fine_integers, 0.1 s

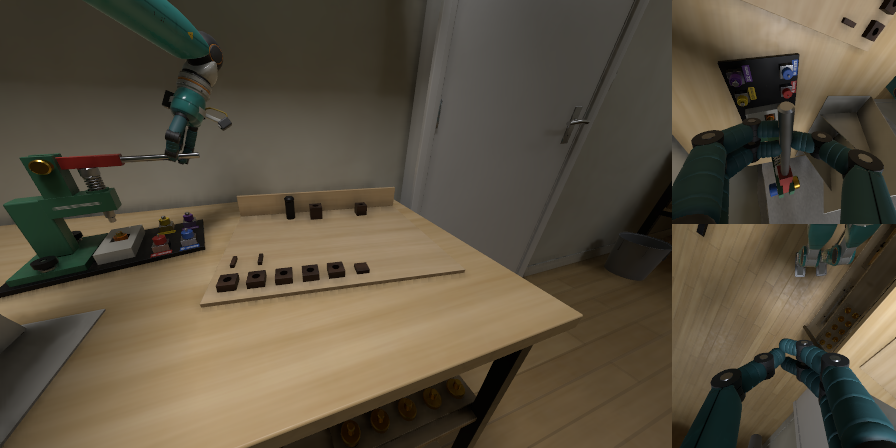R 332 -272 336, 0 1 -100, 0 100 1, 0, tips 0 -7 145, 12 3 146, -12 3 146. L 358 612 179, -50 -3 -87, -44 -86 28, 4, tips 0 13 129, 12 -7 130, -12 -9 130. Base. Head 37 26. Camera 181 55 269, 72 54 -44, 60 -80 0
33169,-27222,33645,-43,31408,95,0,0,-717,14487,1151,298,14622,-1152,298,14622,35809,61215,17914,27857,-7616,-7269,415,0,1309,12893,1151,-747,12953,-1151,-884,13005,0,0,0,6444,4543

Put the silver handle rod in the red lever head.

33163,-27225,33641,-43,31409,95,0,0,-616,14451,1151,156,14572,-1152,156,14572,35352,61500,17964,27857,-7608,-7279,0,0,-25,12225,1152,367,12237,-1152,717,11805,2,-3,1,6440,4540
